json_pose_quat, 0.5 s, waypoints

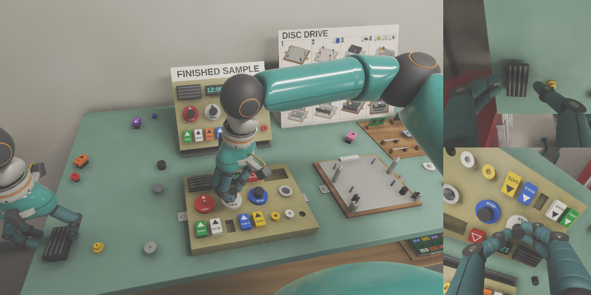R 415 51 871, 0 2 -100, -51 86 1, 14, tips 0 -16 145, 12 14 147, -12 15 147. L 390 421 845, 1 0 -100, -6 -100 0, 53, tips 0 36 146, 12 -34 147, -12 -34 146. Base. Camera 69 153 1319, 73 -16 -67, -20 -98 1
{"right": {"position": [0.415, 0.051, 0.871], "rotation": [0.002, -0.264, 0.965, 0.008], "gripper": 0.014, "thumb": [0.000, -0.016, 0.145], "index": [0.012, 0.014, 0.147], "middle": [-0.012, 0.015, 0.147]}, "left": {"position": [0.390, 0.421, 0.845], "rotation": [0.001, -1.000, 0.029, -0.005], "gripper": 0.053, "thumb": [0.000, 0.036, 0.146], "index": [0.012, -0.034, 0.147], "middle": [-0.012, -0.034, 0.146]}, "base": [0.000, 0.000, 0.000]}

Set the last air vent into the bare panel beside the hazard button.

{"right": {"position": [0.415, 0.051, 0.863], "gripper": 0.001, "thumb": [0.000, -0.013, 0.144], "index": [0.012, 0.011, 0.146], "middle": [-0.012, 0.012, 0.146]}, "left": {"position": [0.390, 0.421, 0.831], "gripper": 0.045, "thumb": [0.000, 0.031, 0.146], "index": [0.012, -0.029, 0.147], "middle": [-0.012, -0.029, 0.146]}}
